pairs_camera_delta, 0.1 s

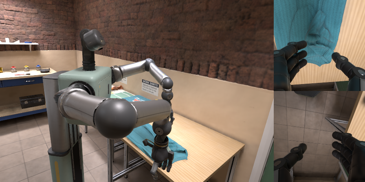R 104 363 748, 1 94 34, 61 -28 74, 54, tips 0 -37 145, 23 35 147, 0 35 147, -23 36 147. L 207 249 1163, 4 95 32, 83 -20 52, 53, tips 0 36 145, 23 -34 147, 0 -34 147, -23 -35 147. Base. Camera 737, 4 -95 -30

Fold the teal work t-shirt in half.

R: position x=+9 y=-1 z=+11 rotation rx=-0.2 ry=-6.2 rz=-1.9 grip=+1 thumb thumb_x=+0 thumb_y=+0 thumb_z=+0 index index_x=+0 index_y=+0 index_z=+0 middle middle_x=+0 middle_y=+1 middle_z=+0 ring ring_x=+0 ring_y=+0 ring_z=+0 | L: position x=+0 y=+5 z=+2 rotation rx=-0.1 ry=-8.7 rz=-2.5 grip=-1 thumb thumb_x=+0 thumb_y=+0 thumb_z=+0 index index_x=+0 index_y=+0 index_z=+0 middle middle_x=+0 middle_y=+0 middle_z=+0 ring ring_x=+0 ring_y=+0 ring_z=+0 | base forward=+0 left=+0 turn_left=+0.0
